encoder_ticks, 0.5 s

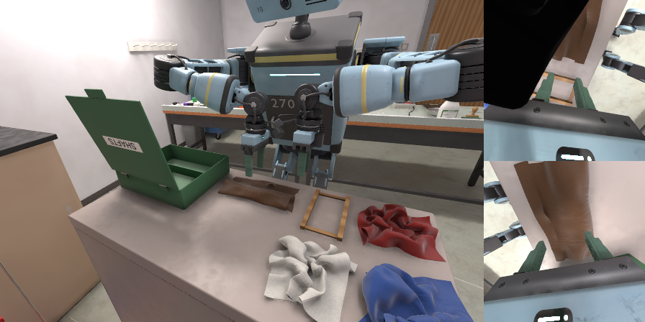R joints 122 22 -109 125 78 -75 15, 366 -56 77, 12 1 -99, 99 0 12, 76. L joints 121 31 -104 132 79 -80 12, 355 99 101, 12 0 -99, -99 1 -12, 38. Torso joints 417. Base. Camera 946 226 420, -78 -44 -44, -47 88 -5
3433,2297,811,3471,2940,1199,2219,76,3419,2404,867,3554,2946,1135,2181,38,417,0,0,2048

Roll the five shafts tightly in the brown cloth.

3397,2258,830,3318,3020,1209,2091,88,3424,2498,880,3459,3042,1137,1977,38,417,0,0,2048
